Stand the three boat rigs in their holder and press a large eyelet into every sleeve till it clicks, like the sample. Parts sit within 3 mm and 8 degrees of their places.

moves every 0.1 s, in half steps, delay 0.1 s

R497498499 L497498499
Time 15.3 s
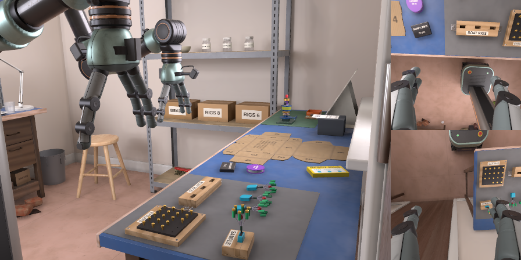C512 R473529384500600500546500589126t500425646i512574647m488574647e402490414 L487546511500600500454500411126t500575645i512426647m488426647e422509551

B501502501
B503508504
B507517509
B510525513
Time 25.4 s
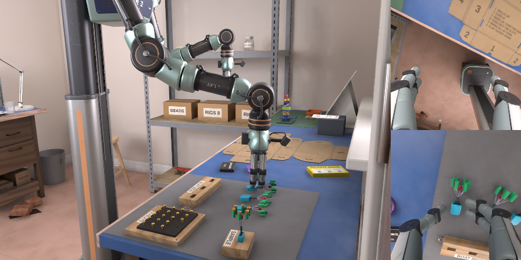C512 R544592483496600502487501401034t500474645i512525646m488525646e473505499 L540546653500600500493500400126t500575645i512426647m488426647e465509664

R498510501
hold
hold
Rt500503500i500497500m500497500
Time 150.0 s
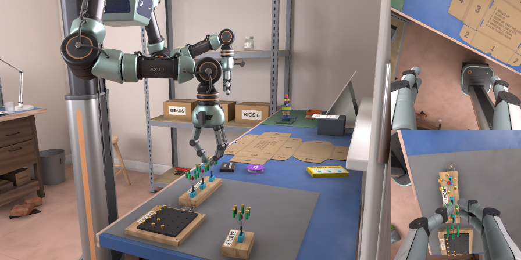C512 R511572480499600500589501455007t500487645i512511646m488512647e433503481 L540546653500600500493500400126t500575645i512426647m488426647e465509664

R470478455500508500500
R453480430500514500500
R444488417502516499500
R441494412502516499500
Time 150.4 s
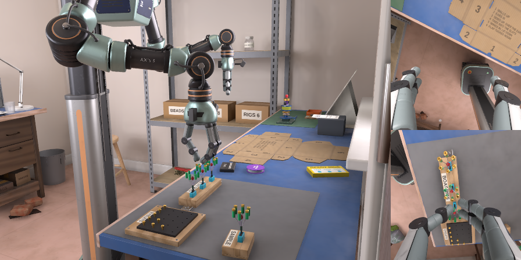C512 R504568469499600500586501449008t500487645i512512646m488512647e428494470 L540546653500600500493500400126t500575645i512426647m488426647e465509664

R442496414500516500500
R446506416500518500500
R448524417500518500500
R453540420500518500500
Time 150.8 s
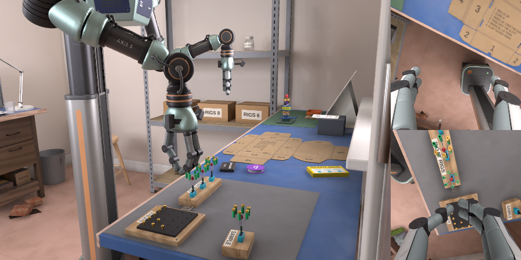C512 R491571449500600501578501437008t500487645i512512646m488512647e425469452 L540546653500600500493500400126t500575645i512426647m488426647e465509664

R455552422500518500500
R461556432499516498500
R466558443497514499500
R477548462
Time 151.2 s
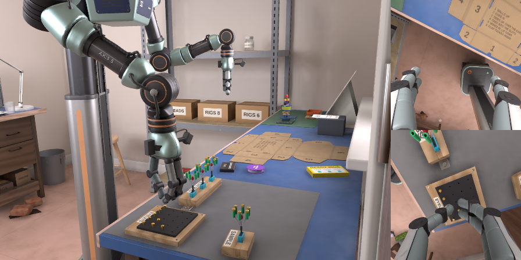C512 R483583433500600501569500428008t500487645i512512646m488512647e424476456 L540546653500600500493500400126t500575645i512426647m488426647e465509664

R491522487
R496502498
R497496502500502500500
R497498502500502500500
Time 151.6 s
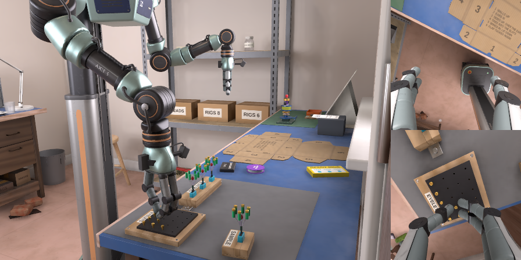C512 R482586431500600500569500427008t500487645i512512646m488512647e425479458 L540546653500600500493500400126t500575645i512426647m488426647e465509664

hold
hold
hold
R498508501
R498520501
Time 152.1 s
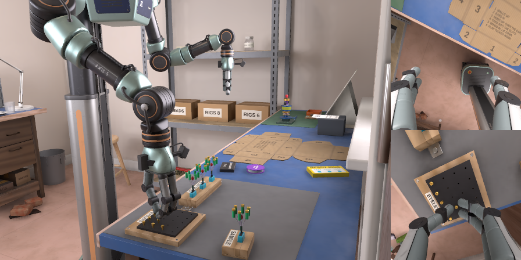C512 R482586431500600500568500427008t500487645i512512646m488512647e425479458 L540546653500600500493500400126t500575645i512426647m488426647e465509664

R499520503
R499512503
hold
R498500501
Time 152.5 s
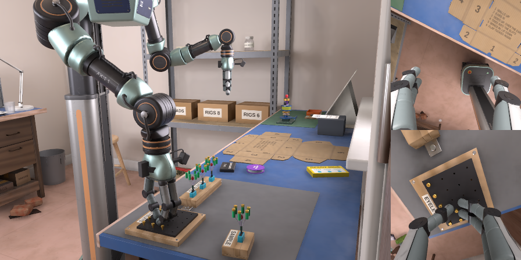C512 R482590431500600500568501427007t500487645i512512646m488512647e426483461 L540546653500600500493500400126t500575645i512426647m488426647e465509664

Rt500504500i500496500m500496500
Rt500505500i500495500m500495500
Rm500495500
Rt500505500i500495500m500495500
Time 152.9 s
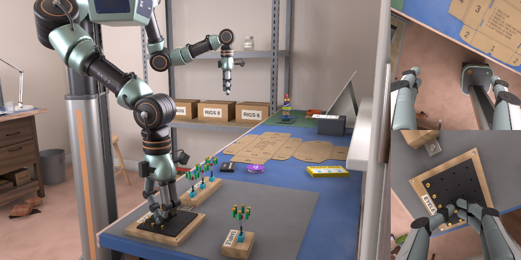C512 R482590431500600500568500427001t500491646i512508647m488509647e426483461 L540546653500600500493500400126t500575645i512426647m488426647e465509664

Rt500502499i500499499m500498499
hold
hold
hold
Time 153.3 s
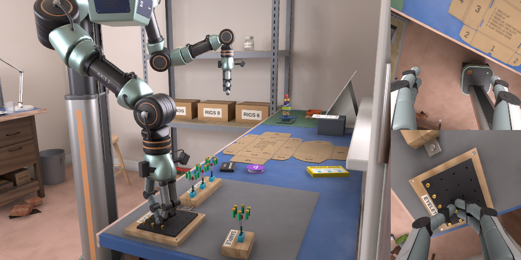C512 R482590431500600500568500427000t500491645i512506646m488509647e426483461 L540546653500600500493500400126t500575645i512426647m488426647e465510664

R498496501
R498492501
R498486501
R498476501
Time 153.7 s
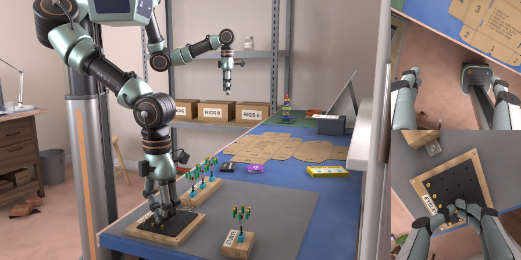C512 R482589431500600500568500427000t500491645i512507646m488509647e425482460 L540546653500600500493500400126t500575645i512426647m488426647e465510664

R498470501
R498478501
R498490501
hold
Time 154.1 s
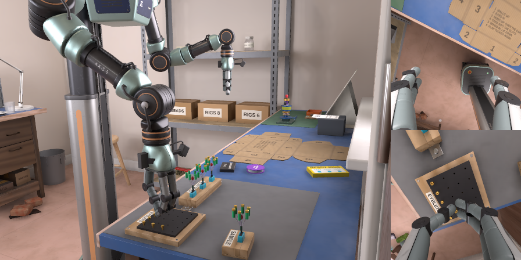C512 R482585431500600500568500427000t500491645i512507646m488509647e424478457 L540546653500600500493500400126t500575645i512426647m488426647e465509664

hold
R513466527500494500500
R528436556500488500500
R537428576500482500500
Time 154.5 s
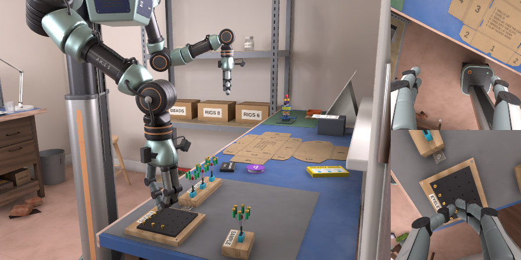C512 R485578437500600500571500430000t500491645i512507646m488509647e424472454 L540546653500600500493500400126t500575645i512426647m488426647e465509664

R542438587500482500500
R545454595500480500500
R543470599500480500500
R542484602502480499500
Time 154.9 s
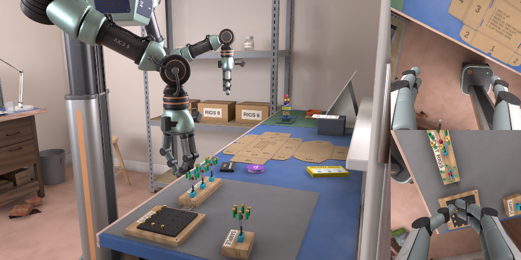C512 R493569453500600500579500439000t500491645i512507646m488509647e424470452 L540546653500600500493500400126t500575645i512426647m488426647e465509664

R542494605502480499500
R542498609500480500500
R539500601500482500500
R528504570500488500500
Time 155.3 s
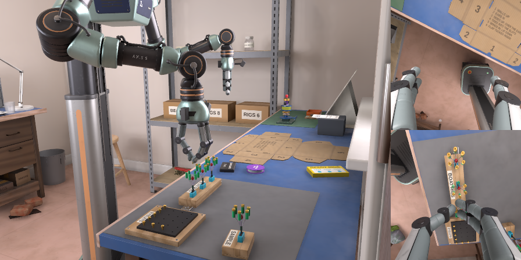C512 R502568475500600500587500451000t500491645i512507646m488509647e424490467 L540546653500600500493500400126t500575645i512426647m488426647e465510664

R515512536
R505514514
R499512503
R497508499
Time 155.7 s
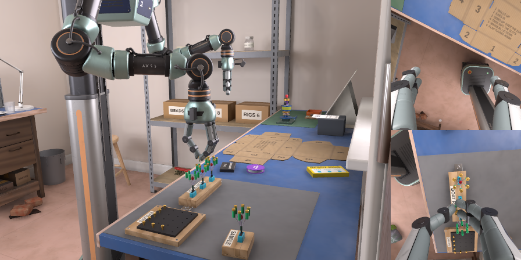C512 R506570483500600500589500455000t500491645i512507646m488509647e427500480 L540546653500600500493500400126t500575645i512426647m488426647e465509664

R497506499
R498504501
R498504501
hold
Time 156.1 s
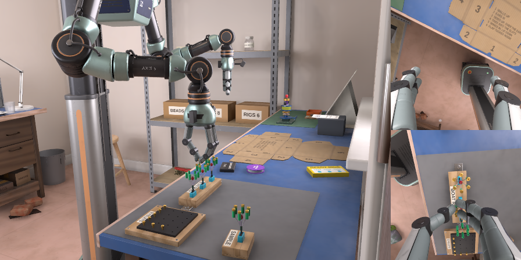C512 R506572483500600500589500455000t500491645i512507646m488509647e427501481 L540546653500600500493500400126t500575645i512426647m488426647e465509664

hold
R497498499
hold
hold
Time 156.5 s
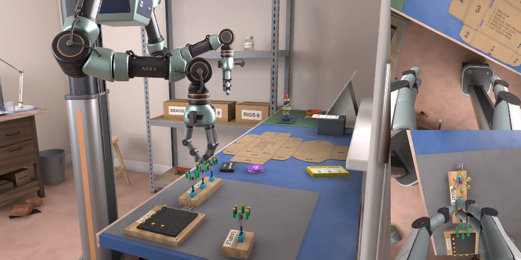C512 R505572483500600500589500455000t500491645i512507646m488509647e427501481 L540546653500600500493500400126t500575645i512426647m488426647e465509664

hold
hold
hold
R497498499
hold
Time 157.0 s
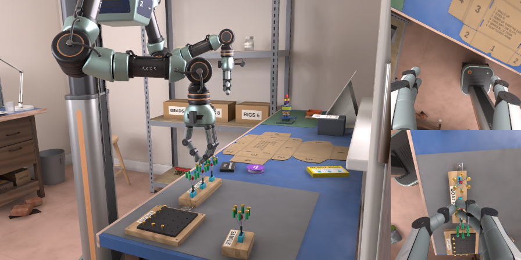C512 R505572483500600500589500455000t500491645i512507646m488509647e427501481 L540546653500600500493500400126t500575645i512426647m488426647e465509664

hold
hold
Rt500501500m500499500
R498500501t500499500m500499500
Rt500498500i500502500m500502500
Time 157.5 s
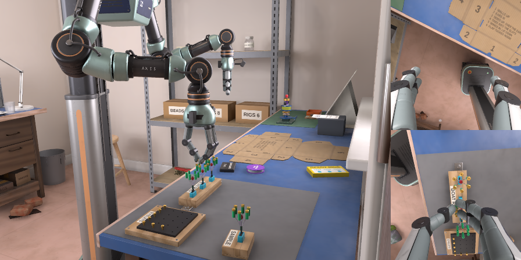C512 R505572483500600500589500455000t500491645i512507646m488509647e427501481 L540546653500600500493500400126t500575645i512426647m488426647e465509664

Rt500497500i500503500m500503500
hold
Rt500498500m500502500
Ri500502501
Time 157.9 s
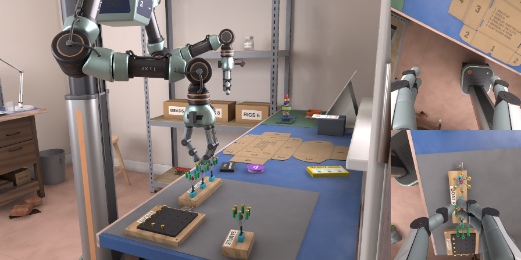C512 R505573483500600500589500455005t500489645i512509646m488511647e427501481 L540546653500600500493500400126t500575645i512426647m488426647e465509664

Rt500499500i500502501
R497496499
R497490499
R491484480500504500500i500501500
R480478446500512500500
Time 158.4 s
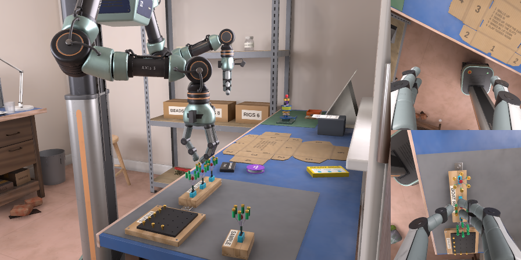C512 R505571481500600500589500454007t500487645i512511646m488512647e426499478 L540546653500600500493500400126t500575645i512426647m488426647e465509664

R472480415500520500500
R466488400500524500500
R463496395500524500500
R462498393500526500500
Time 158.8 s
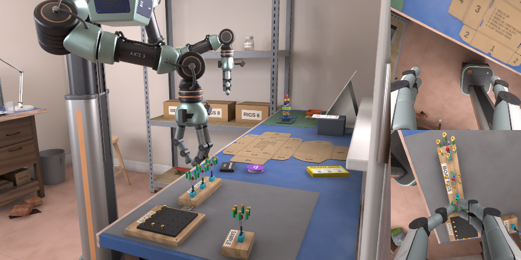C512 R498569461499600500580500440008t500487645i512512646m488512647e425480459 L540546653500600500493500400126t500575645i512426647m488426647e465509664

R464508396500526500500
R464526401500526500500
R464542404499526498500
R463550406499526498500
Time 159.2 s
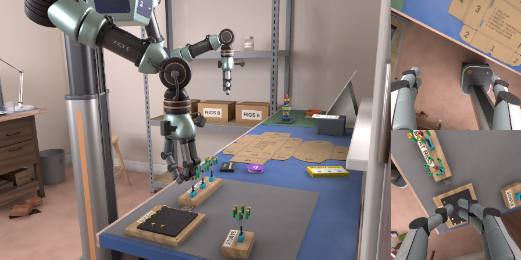C512 R492572442499600500569501428008t500487645i512512646m488512647e426471453 L540546653500600500493500400126t500575645i512426647m488426647e465509664

R465554413500524500500
R471558425500522500500
R480546453499514498500
R489522481497506499500
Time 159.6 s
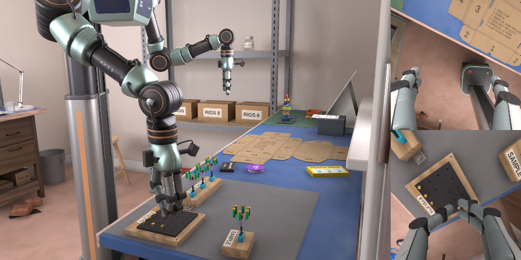C512 R485584425500600501555501417008t500487645i512512646m488512647e429479457 L540546653500600500493500400126t500575645i512426647m488426647e465509664

hold
R498498501498500501500
hold
hold
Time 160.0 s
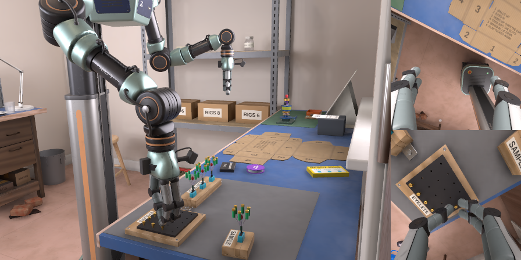C512 R485586423500600500555500416008t500487645i512512646m488512647e430482459 L540546653500600500493500400126t500575645i512426647m488426647e465509664

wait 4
R498496504
hold
hold
hold
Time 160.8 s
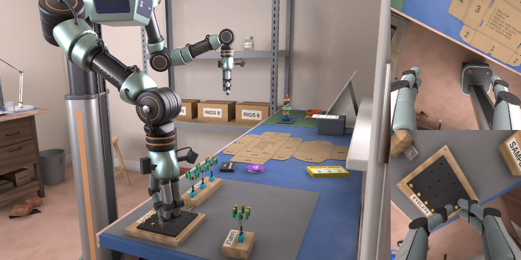C512 R485586424500600500555500416008t500487645i512512646m488512647e430482458 L540546653500600500493500400126t500575645i512426647m488426647e465509664

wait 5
R500510500
R500520500
R499520503
R499512503
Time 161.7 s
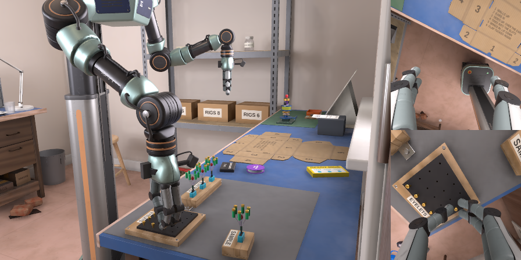C512 R485589423500600500555501416008t500487645i512512646m488512647e431484460 L540546653500600500493500400126t500575645i512426647m488426647e465510664

R499506503
hold
R497500502
Rt500504500i500496500m500496500
Rm500495500
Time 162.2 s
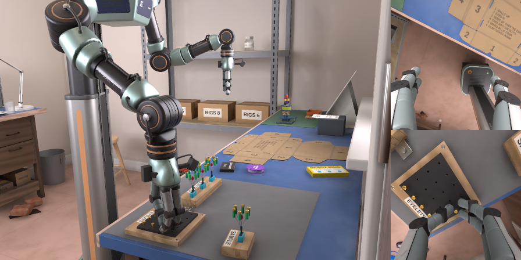C512 R485590424500600500555500416007t500487645i512512646m488512647e432486461 L540546653500600500493500400126t500575645i512426647m488426647e465509664

Rt500505500i500495500m500495500
Rt500505500i500495500m500495500
Rt500501499i500499499m500499499
Rt500501499m500498499
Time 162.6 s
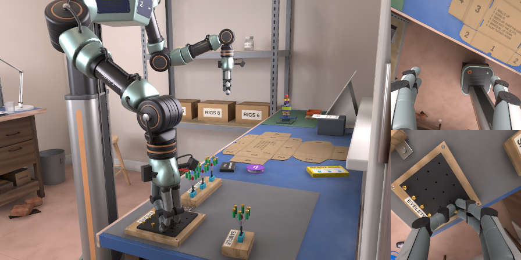C512 R485590424500600500555500416000t500492646i512506647m488509647e432485461 L540546653500600500493500400126t500575645i512426647m488426647e465509664

hold
R497498502t500502499i500499500m500497499
R497496502i500499500
R498492501
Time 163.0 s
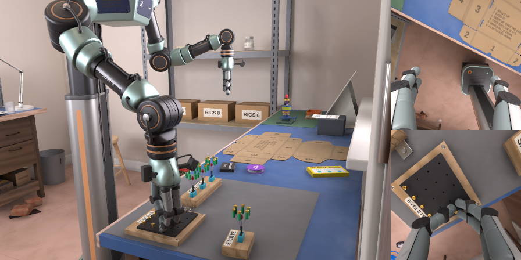C512 R485590424500600500555500416000t500491645i512507646m488509647e432485461 L540546653500600500493500400126t500575645i512426647m488426647e465510664

R498486501
R498478501
R499472503
R498478501
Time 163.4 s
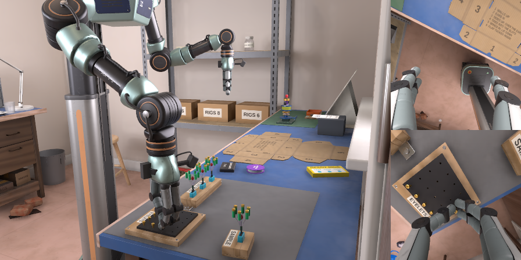C512 R485587424500600500555500416000t500491645i512506646m488509647e430482459 L540546653500600500493500400126t500575645i512426647m488426647e465509664

hold
hold
hold
hold
R508470526500506500500
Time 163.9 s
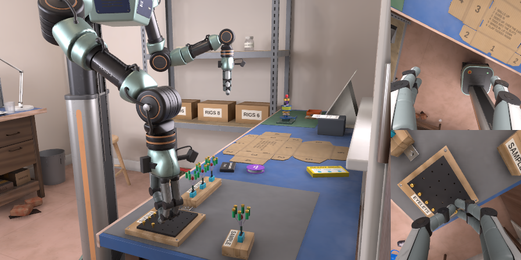C512 R485585424500600500555500416000t500491645i512506646m488509647e430481458 L540546653500600500493500400126t500575645i512426647m488426647e465509664

R520444554500512500500
R524440575500516500500
R528448587500520500500
R530454591500520500500
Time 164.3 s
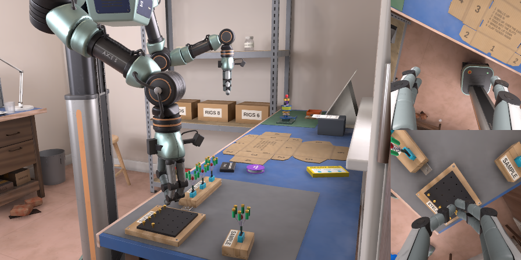C512 R489575435500600500547500412000t500491645i512506646m488509647e426472453 L540546653500600500493500400126t500575645i512426647m488426647e465509664

R531456592502520499500
R536470592502522499500
R541484596500522500500
R544494593500522500500
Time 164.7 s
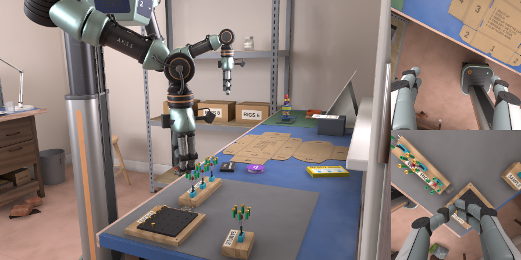C512 R497568455500600500532500405000t500491645i512506646m488509647e425478457 L540546653500600500493500400126t500575645i512426647m488426647e465510664

R546498592502520499500
R546500597503520501500
R544500593500520500500
R531504564500514500500
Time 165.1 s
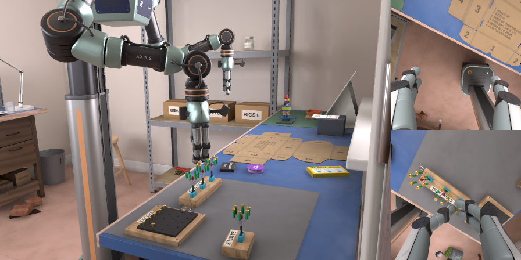C512 R506568472500600501520501402000t500491645i512506646m488509647e428493469 L540546653500600500493500400126t500575645i512426647m488426647e465510664

R515510533500504500500
R503514512
R498512504
R497508499
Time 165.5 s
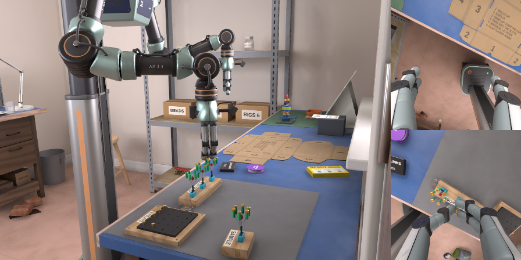C512 R510570482500600500514500401000t500491645i512506646m488509647e431502481 L540546653500600500493500400126t500575645i512426647m488426647e465509664

R497506499
R498504501
R498504501
hold
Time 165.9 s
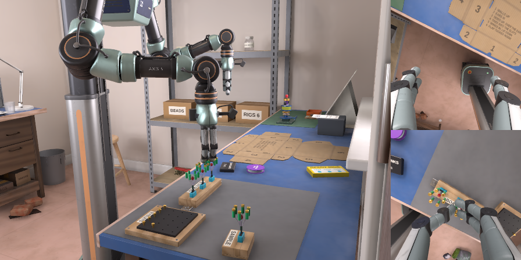C512 R510572482500600501514501401000t500491645i512506646m488509647e431503482 L540546653500600500493500400126t500575645i512426647m488426647e465509664

hold
hold
hold
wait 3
R499498498
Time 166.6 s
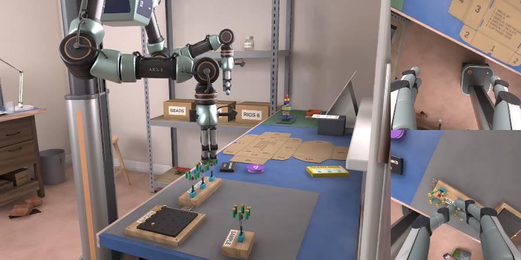C512 R510572482500600501514501401000t500491645i512506646m488509647e431503482 L540546653500600500493500400126t500575645i512426647m488426647e465509664

hold
hold
hold
R498500501t500501500m500498499
Rt500501500m500499500
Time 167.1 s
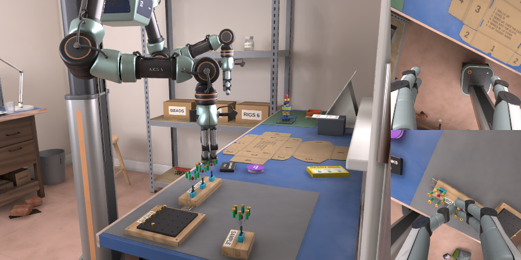C512 R510572481500600501514501401000t500491645i512506646m488509647e431503482 L540546653500600500493500400126t500575645i512426647m488426647e465509664

Rt500498500i500502500m500502500
Rt500497500i500503500m500503500
Rm500503500
Ri500503500
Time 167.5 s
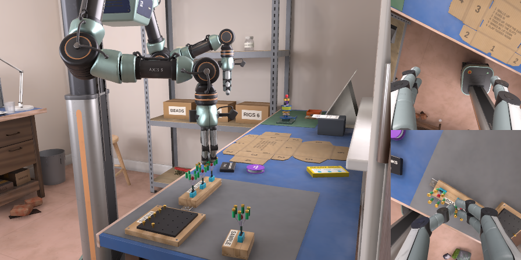C512 R510572481500600501514501401003t500489645i512508646m488511647e432503482 L540546653500600500493500400126t500575645i512426647m488426647e465509664

Rt500499500i500503501
Rt500499500
R497496499i500502501
R497490499t500499500
R488484482i500501500
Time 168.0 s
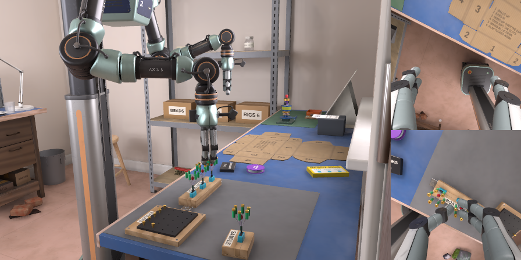C512 R510572481500600501514501401007t500487645i512511646m488512647e431503482 L540546653500600500493500400126t500575645i512426647m488426647e465509664

R468478449
R452480419
R443488405
R443494401
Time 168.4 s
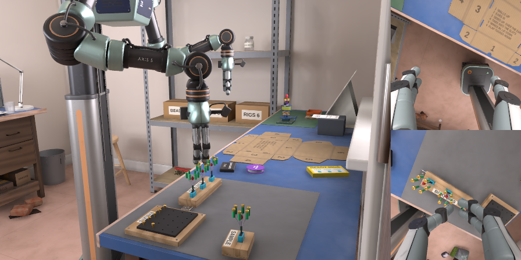C512 R502568467500600500514500401008t500487645i512512646m488512647e426487464 L540546653500600500493500400126t500575645i512426647m488426647e465509664

R443498401
R445508404
R449526407
R451542410
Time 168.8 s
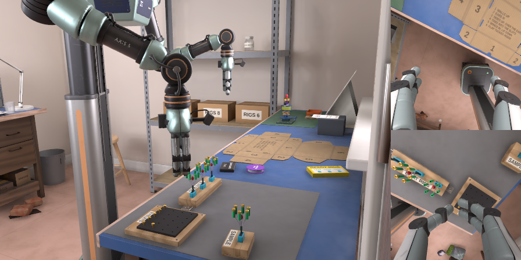C512 R490571446500600501514501401008t500487645i512512646m488512647e425468451 L540546653500600500493500400126t500575645i512426647m488426647e465509664

R452550412
R454552418
R462556429
R473546453
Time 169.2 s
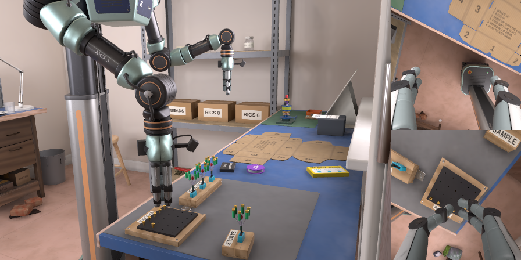C512 R481583428500600501514501401008t500487645i512512646m488512647e425475455 L540546653500600500493500400126t500575645i512426647m488426647e465509664

R488524482
hold
hold
hold
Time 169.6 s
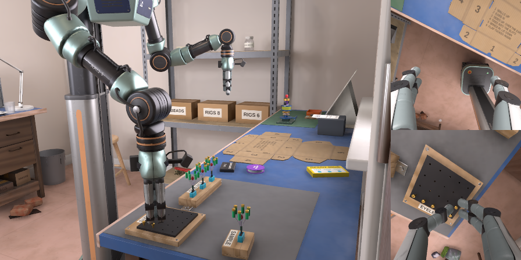C512 R480586426500600501514501401008t500487645i512512646m488512647e426479457 L540546653500600500493500400126t500575645i512426647m488426647e465509664

hold
hold
hold
R498510501
R498520501
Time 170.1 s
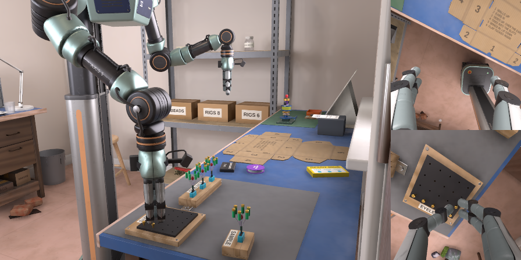C512 R480587425500600501514501401008t500487645i512512646m488512647e426479458 L540546653500600500493500400126t500575645i512426647m488426647e465509664

R498520501
R498512501
hold
hold
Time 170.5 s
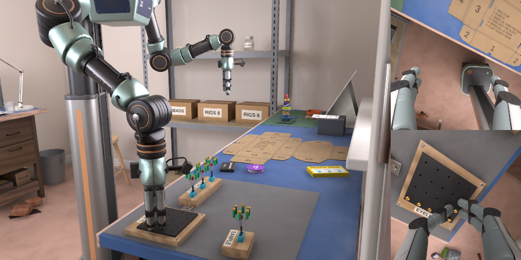C512 R480590425500600500514500401008t500487645i512512646m488512647e427483460 L540546653500600500493500400126t500575645i512426647m488426647e465509664

Rt500504500i500496500m500496500
Rt500505500m500495500
Ri500495500
Rt500505500i500495500m500495500
Rt500501499i500499499m500498499
